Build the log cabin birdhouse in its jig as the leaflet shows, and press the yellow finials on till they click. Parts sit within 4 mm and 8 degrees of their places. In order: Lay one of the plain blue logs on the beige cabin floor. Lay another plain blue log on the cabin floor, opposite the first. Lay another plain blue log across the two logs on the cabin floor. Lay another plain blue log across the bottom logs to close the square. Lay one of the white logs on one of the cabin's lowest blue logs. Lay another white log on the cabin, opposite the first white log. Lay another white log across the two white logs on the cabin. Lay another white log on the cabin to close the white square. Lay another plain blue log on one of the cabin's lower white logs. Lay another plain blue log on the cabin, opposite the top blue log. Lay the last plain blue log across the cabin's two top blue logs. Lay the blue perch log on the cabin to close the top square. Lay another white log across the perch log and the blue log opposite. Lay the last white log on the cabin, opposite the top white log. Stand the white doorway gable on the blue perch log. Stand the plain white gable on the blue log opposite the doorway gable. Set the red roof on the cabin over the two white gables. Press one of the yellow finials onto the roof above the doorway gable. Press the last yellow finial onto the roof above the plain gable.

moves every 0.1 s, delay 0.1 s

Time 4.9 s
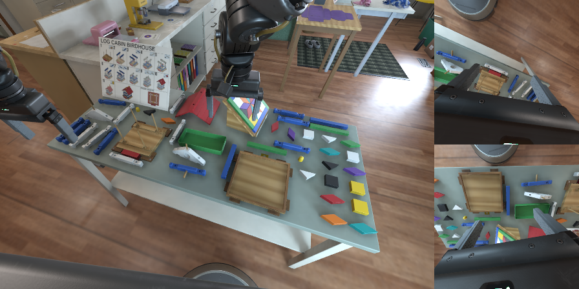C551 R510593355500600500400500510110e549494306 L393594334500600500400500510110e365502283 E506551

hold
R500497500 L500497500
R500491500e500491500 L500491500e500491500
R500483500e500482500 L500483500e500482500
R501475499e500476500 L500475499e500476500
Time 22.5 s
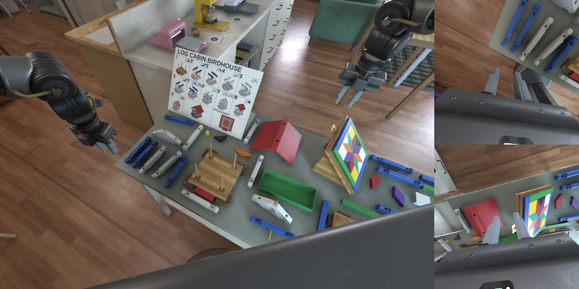C554 R613617385500600500586500449030e622532327 L409638346500600500597500476030e379539302 E488554

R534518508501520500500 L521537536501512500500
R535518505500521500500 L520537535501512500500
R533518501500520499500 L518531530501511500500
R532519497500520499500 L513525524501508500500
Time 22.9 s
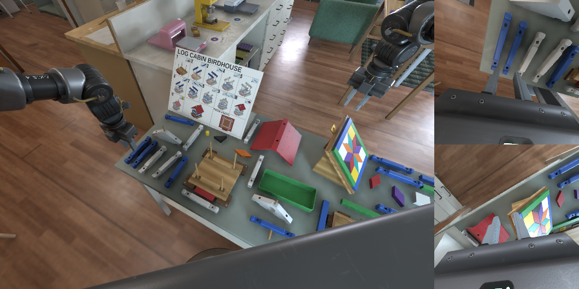C554 R626625389499600500569500427030e621538330 L417653361500600499592499460030e395551313 E488554

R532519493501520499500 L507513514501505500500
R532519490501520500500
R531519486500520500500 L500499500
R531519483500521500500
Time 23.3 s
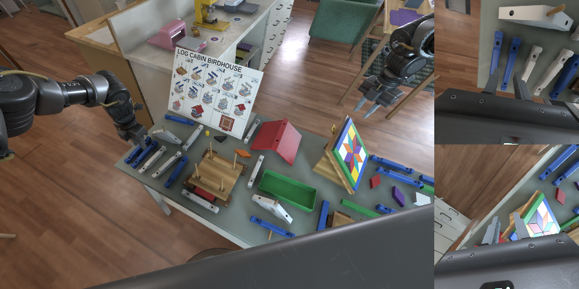C554 R638632387500600500549500413030e623545329 L420660367500600500588500453030e404557316 E488554

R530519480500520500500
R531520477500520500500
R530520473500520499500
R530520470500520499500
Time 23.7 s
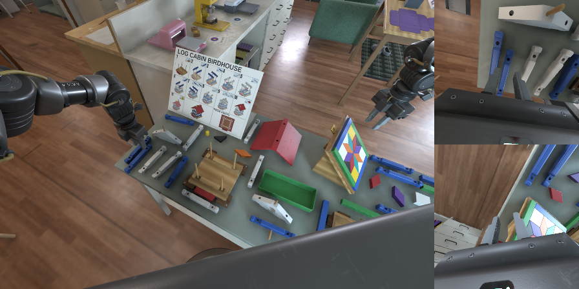C554 R652640379500600500519500402030e628552325 L420660367500600500588500453030e404557316 E488554

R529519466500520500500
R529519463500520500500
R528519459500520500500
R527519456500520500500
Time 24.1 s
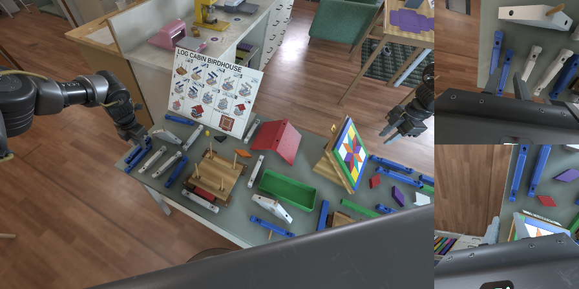C554 R664649366500600500491500400030e637556315 L420660367500600500588500453030e404557317 E488554

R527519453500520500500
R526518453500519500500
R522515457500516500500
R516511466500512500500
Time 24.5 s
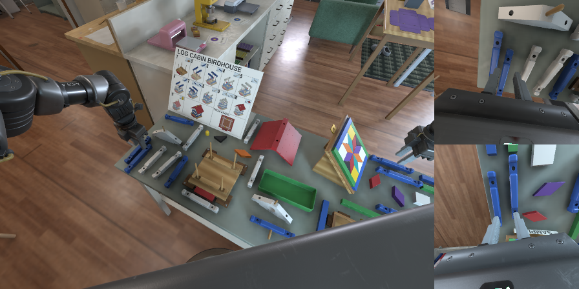C554 R675656348500600500464500407030e647559301 L420660367500600500588500453030e404557317 E488554

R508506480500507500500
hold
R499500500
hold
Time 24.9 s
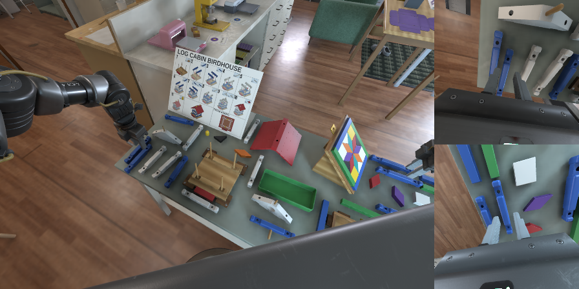C554 R679660339500600500453500412030e650559294 L420660367500600500588500453030e404557317 E488554

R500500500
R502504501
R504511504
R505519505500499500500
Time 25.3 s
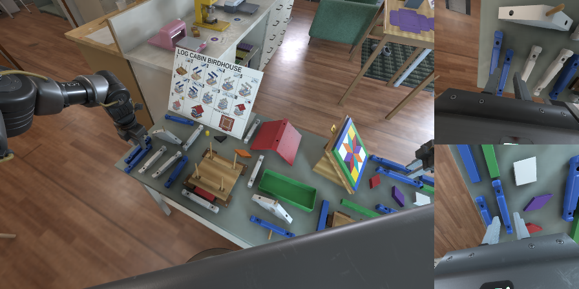C554 R680660339500600500453500412030e650559294 L420660367500600500588500453030e404557317 E488554

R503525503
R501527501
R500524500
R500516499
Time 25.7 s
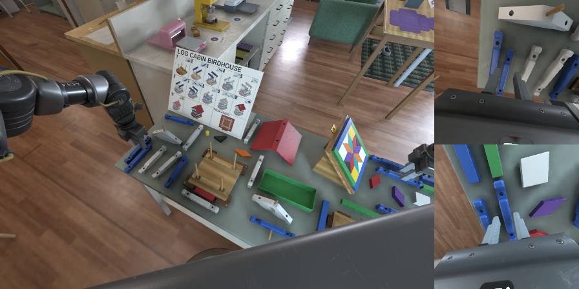C554 R681669341500600499454499411030e646565300 L420660367500600500588500453030e404557316 E488554

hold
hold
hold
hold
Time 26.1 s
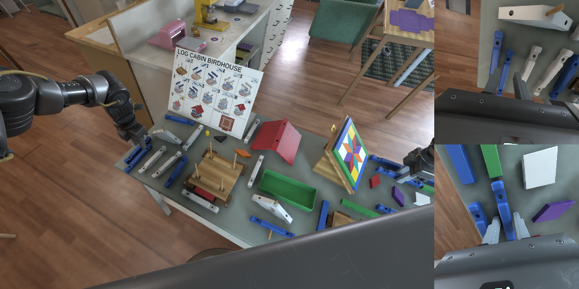C554 R681673341500600500454500411030e645568301 L420660367500600500588500453030e404557317 E488554

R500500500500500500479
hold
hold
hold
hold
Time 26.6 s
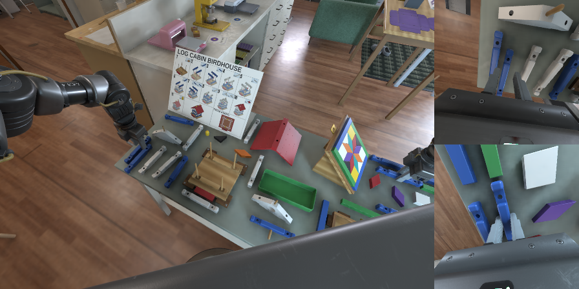C554 R681673341500600500454500411017e645568301 L420660367500600500588500453030e404557317 E488554

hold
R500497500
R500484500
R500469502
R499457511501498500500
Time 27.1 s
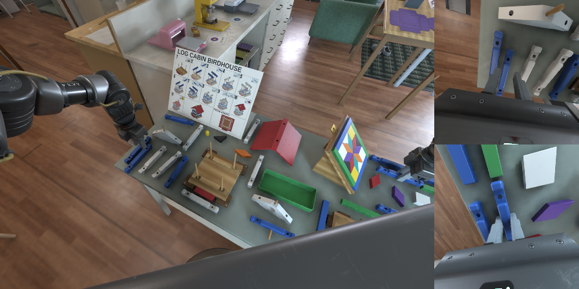C554 R681673341500600500454500411017e646566300 L420660367500600500588500453030e404557317 E488554

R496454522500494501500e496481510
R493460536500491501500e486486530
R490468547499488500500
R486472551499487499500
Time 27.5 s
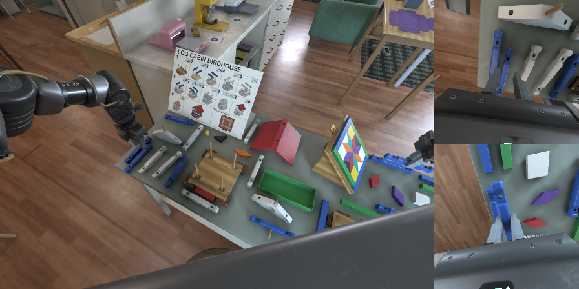C554 R680656347499600501459500409017e645559304 L420660367500600500588500453030e404557317 E488554

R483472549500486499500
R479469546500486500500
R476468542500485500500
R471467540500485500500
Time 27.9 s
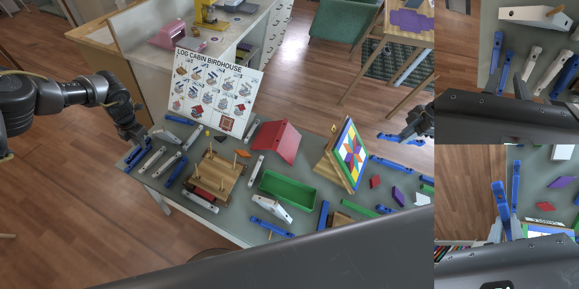C554 R673643367499600500478500402017e630559323 L420660367500600500588500453030e404557316 E488554

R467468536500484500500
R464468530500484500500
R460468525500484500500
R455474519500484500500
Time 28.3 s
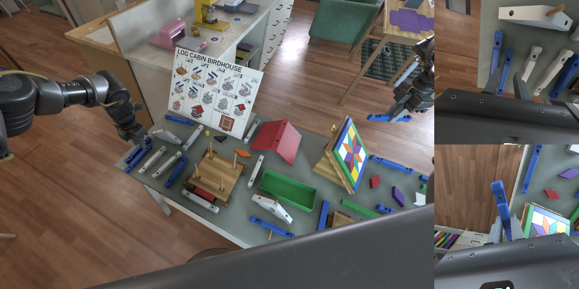C554 R660630382500600500500500400017e619553333 L420660367500600500588500453030e404557316 E488554

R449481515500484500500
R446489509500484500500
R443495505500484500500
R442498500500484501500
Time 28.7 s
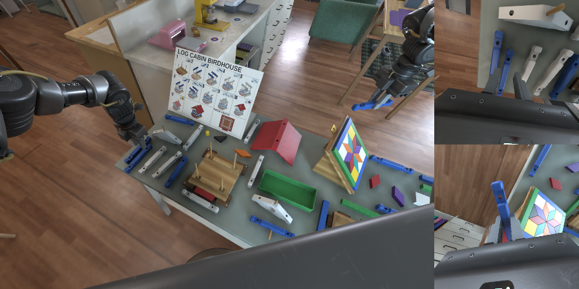C554 R641622389500600500522500403017e619541332 L420660367500600500588500453030e404557317 E488554

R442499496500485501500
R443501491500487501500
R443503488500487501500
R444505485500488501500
